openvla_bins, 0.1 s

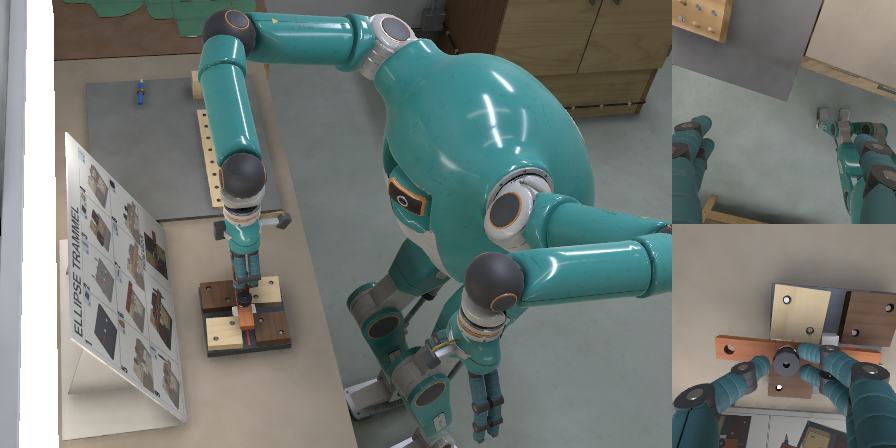R -166 82 1640, -9 67 74, 32 72 -62, 26, tips 0 -22 145, 12 21 146, -12 22 147. L 170 229 1318, -9 68 73, -46 -68 57, 126, tips 0 75 145, 12 -74 147, -12 -74 147. Base. Camera 1339, 9 -68 -73

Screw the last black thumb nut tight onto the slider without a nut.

127 128 128 130 99 96 52 128 128 128 128 128 128 128 128 128 128 128 128 128 128 128 255 128 128 128 128 128 128 128 128 128 128 128 128
